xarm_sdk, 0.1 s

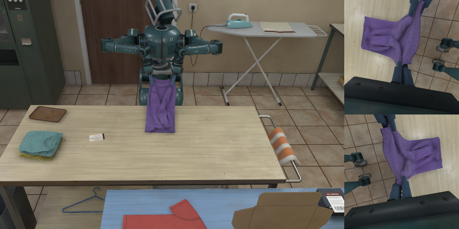R 525 -66 1041, 21 21 -96, 98 1 21, 4. L 526 64 1039, 21 -21 -96, -98 0 -21, 3. Base. Camera 2233 -36 2050, -80 5 -59, 4 100 3
right.set_servo_cartesian([524.6, -66.4, 1040.7, 167.5, -11.9, 93.0])
right.set_gripper_position(31)
left.set_servo_cartesian([526.0, 63.6, 1039.2, -167.5, -11.7, -92.6])
left.set_gripper_position(27)
base.move(0.0, 0.0, 0.0)

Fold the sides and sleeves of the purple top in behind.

right.set_servo_cartesian([519.4, -66.5, 1040.5, 167.7, -11.9, 93.0])
right.set_gripper_position(2)
left.set_servo_cartesian([520.2, 64.3, 1039.3, -168.0, -11.5, -92.5])
left.set_gripper_position(4)
base.move(5.4, 0.0, 0.0)
